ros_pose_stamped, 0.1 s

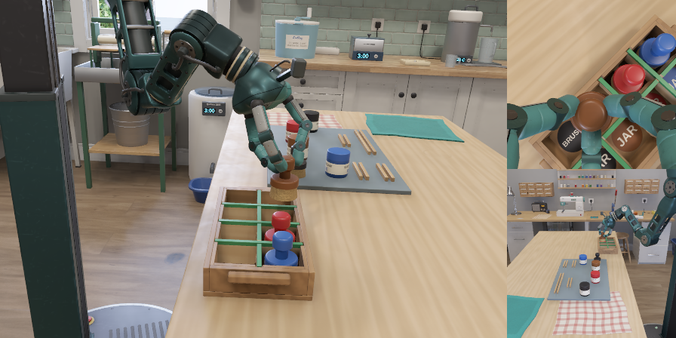R 295 -467 1009, 23 -47 -85, -97 0 -26, 23, tips 0 -21 152, 18 10 152, -15 9 152. Base. Camera 36 -1094 1251, 30 89 -35, 95 -30 4
pose: {position: {x: 0.2946, y: -0.4671, z: 1.0094}, orientation: {x: 0.659, y: -0.702, z: 0.258, w: 0.079}}
gripper: {position: 0.0225}
thumb: {thumb_x: 0.0000, thumb_y: -0.0206, thumb_z: 0.1521}
index: {index_x: 0.0176, index_y: 0.0102, index_z: 0.1524}
middle: {middle_x: -0.0154, middle_y: 0.0089, middle_z: 0.1518}
base: {forward: 0.0000, left: 0.0000, turn_left: 0.000}

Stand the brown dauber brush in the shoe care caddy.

pose: {position: {x: 0.2845, y: -0.4767, z: 0.9953}, orientation: {x: 0.650, y: -0.709, z: 0.261, w: 0.083}}
gripper: {position: 0.0077}
thumb: {thumb_x: 0.0000, thumb_y: -0.0107, thumb_z: 0.1480}
index: {index_x: 0.0061, index_y: 0.0002, index_z: 0.1456}
middle: {middle_x: -0.0058, middle_y: 0.0028, middle_z: 0.1469}
